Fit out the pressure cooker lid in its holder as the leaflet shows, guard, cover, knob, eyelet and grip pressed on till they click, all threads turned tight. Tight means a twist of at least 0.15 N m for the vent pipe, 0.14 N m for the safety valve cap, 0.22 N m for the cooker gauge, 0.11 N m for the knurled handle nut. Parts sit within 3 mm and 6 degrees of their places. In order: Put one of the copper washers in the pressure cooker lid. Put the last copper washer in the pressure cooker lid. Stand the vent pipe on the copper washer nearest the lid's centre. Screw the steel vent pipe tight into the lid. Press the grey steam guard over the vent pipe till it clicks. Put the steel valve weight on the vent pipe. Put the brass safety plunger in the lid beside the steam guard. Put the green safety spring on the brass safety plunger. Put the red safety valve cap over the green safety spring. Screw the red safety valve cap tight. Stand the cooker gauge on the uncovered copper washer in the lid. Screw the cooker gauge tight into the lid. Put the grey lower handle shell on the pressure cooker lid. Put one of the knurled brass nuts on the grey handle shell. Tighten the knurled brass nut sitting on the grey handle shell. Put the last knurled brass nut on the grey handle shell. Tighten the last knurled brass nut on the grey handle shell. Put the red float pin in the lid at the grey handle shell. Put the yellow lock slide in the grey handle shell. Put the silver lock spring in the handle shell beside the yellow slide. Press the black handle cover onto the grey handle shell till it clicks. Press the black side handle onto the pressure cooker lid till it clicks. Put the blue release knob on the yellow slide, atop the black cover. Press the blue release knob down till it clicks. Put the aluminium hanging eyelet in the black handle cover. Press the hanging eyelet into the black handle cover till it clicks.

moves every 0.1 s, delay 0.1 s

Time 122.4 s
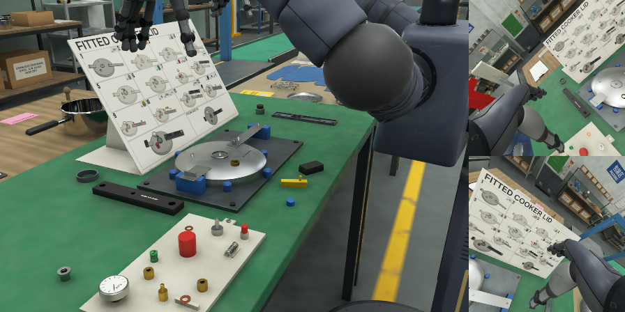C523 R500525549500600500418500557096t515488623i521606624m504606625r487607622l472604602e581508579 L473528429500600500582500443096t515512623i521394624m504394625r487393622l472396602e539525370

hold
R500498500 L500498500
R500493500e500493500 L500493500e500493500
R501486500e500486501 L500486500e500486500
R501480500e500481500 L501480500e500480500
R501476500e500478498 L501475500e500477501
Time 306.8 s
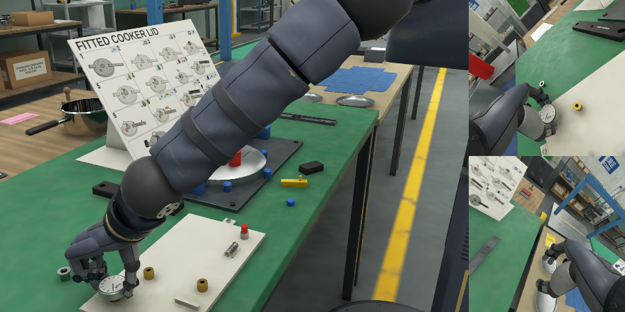C523 R595537627500600500418500557040t515519624i524575625m506574625r490540566l479539560e693497594 L457606378499600500588501453037t515479624i524427625m507427625r490460563l479461557e536506368

Lr500500497l500500498
Lt501483497i499509499m500509498r500500497l500500498
Lt501486498i499507499m500507499l500499498
L500498500m500507498r500499498l500499498
L500496500
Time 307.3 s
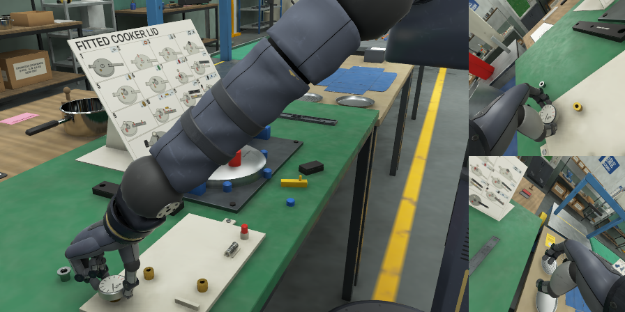C523 R595537627500600500418500557040t515519624i524575625m506574625r490540566l479539560e693497594 L457606378499600500588501453037t515480624i524428625m506427625r491460558l479460553e536506368

L500494500t501485497l500499499
L501491501r499499499e505497497
L502486506e509494495
L503483513
L505485528r500498499l500499499
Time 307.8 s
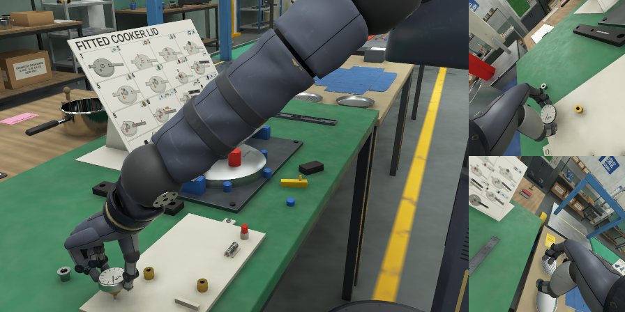C523 R595537627500600500418500557040t515519624i524575625m506574625r490540566l479539560e693496594 L457602379499600500588501453038t515480624i524428625m506427625r490459557l478459551e538504366

L507489541t502483496i499508498m500508498
L507493542t502480496i499509498m500509498
L507496537500500499500t502478495i499510498m500510497e491488505
L506497533e491488506
L505497528t502479495e490489507
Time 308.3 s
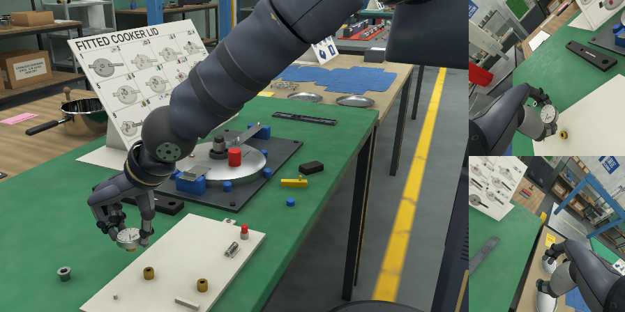C523 R595537627500600500418500557040t515519624i524575625m506574625r490540566l479539560e693497594 L460597398500600500588500453037t515479624i524428625m506427625r490457556l478458551e536495367

L505498524i498511498e491492506
L504497522e495496503
L504498522e498501501
L504498523
L507497534
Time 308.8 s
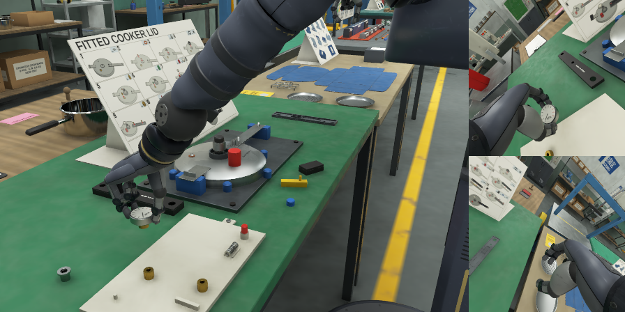C523 R595537627500600500418500557040t515519624i524575625m506574625r490540566l479539560e693497594 L462595412500600500588500453037t515479624i523428625m506427625r490457556l478458551e532492370

L509495546
L509495550
L509495551
L509495551
L509495551
